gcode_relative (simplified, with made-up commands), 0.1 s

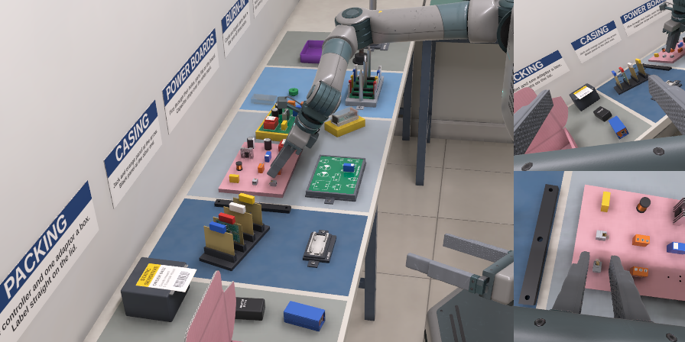R 712 -37 825, 53 -10 -84, -18 -98 1, 27. L 381 593 1038, 82 -57 -7, -57 -77 -28, 128. Base. Camera 549 1652 1871, 11 -84 -53, -99 -8 -7

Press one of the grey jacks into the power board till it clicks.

G4 P0
